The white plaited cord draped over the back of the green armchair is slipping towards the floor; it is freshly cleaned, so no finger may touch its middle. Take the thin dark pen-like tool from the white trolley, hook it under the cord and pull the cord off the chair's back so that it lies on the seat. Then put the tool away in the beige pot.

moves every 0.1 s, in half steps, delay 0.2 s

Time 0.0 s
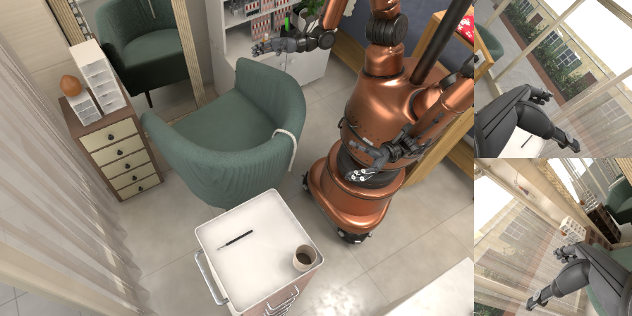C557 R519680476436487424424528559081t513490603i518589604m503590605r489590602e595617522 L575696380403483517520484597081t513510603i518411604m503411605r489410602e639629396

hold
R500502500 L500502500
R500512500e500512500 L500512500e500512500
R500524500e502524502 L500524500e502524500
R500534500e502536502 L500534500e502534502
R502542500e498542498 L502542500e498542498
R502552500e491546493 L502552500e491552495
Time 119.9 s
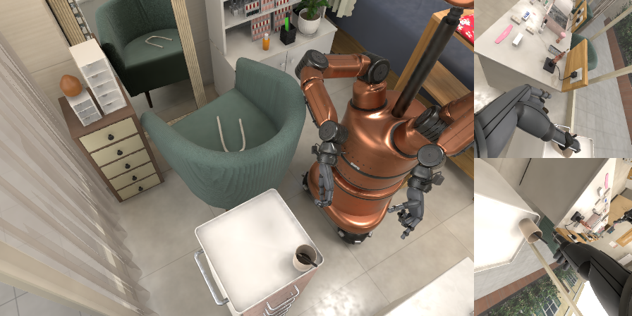C557 R549736374422536449563546437000t554580567i519567588m504571593r489566589e562704488 L609727343416520450451432554061t513511603i513411604m505464562r492466556e687659416

R488498539514498500500
R496500521
Re496504501
R500498500502500500500
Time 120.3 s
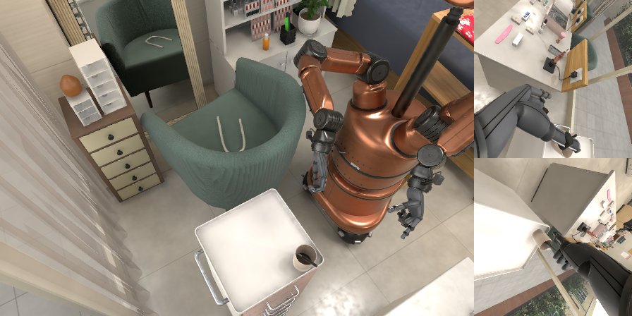C557 R546736383423542452564552443000t554580567i519567588m504571593r489566589e561701493 L609727343416520450451432554061t513511603i513411604m505464562r492466556e687659416

hold
hold
hold
hold
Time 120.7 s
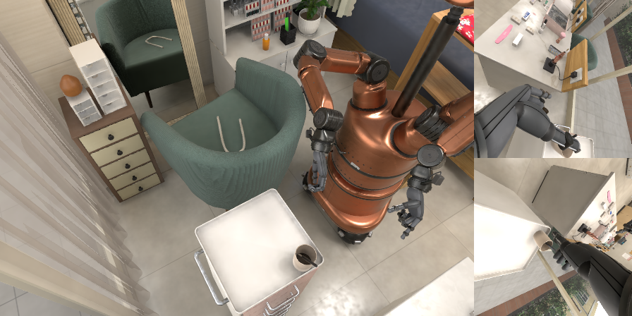C557 R546736383423542452564553444000t554581567i519567588m504571593r489566589e561702493 L609727343416520450451432554061t513511603i513411604m505464562r492466556e687659416

hold
hold
hold
hold
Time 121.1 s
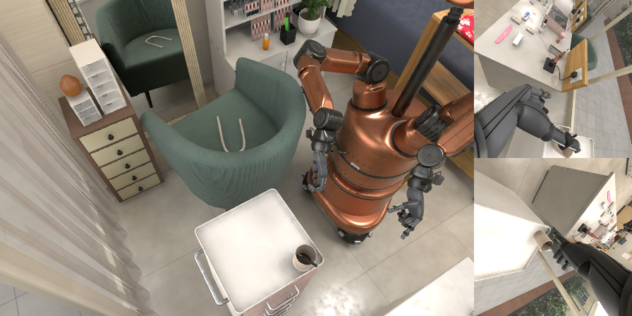C557 R546736383423542452564553444000t554580567i519567588m504571593r489566589e561702493 L609727343416520450451432554061t513511603i513411604m505464562r492466556e687659416

hold
hold
hold
hold
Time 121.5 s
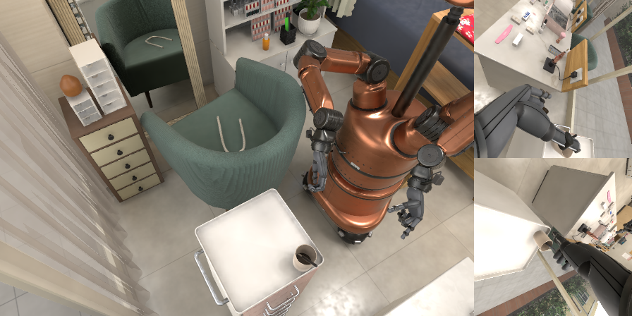C557 R546736383423542452564553444000t554580567i519567588m504571593r489566589e561702493 L609727343416520450451432554061t513511603i513411604m505464562r492466556e687659416

done
